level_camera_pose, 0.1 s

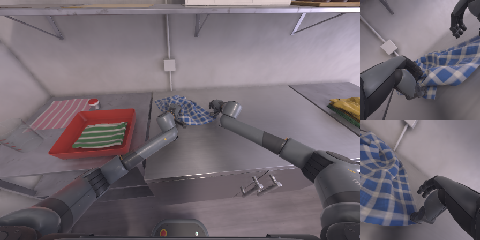R 218 530 591, -3 96 29, -9 -29 95, 56, tips 16 11 124, 27 83 124, 6 83 125, -16 82 121. L -17 527 553, 8 90 43, -18 44 -88, 39, tips 18 -26 123, 26 -78 125, 6 -86 124, -16 -89 121. Base. Head 0 46. Camera 557, 0 72 70, 100 0 0
R554632398497596529491471595056t500500500i500500500m500500500r500500500 L496632388508590543482544412039t500500500i500500500m500500500r500500500 B500500500 E500500

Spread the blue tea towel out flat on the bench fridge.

R555633398497596530491470595057t500499500 L491632388507592539481540410017t501490496i500509497m500508499r501506500 E501500
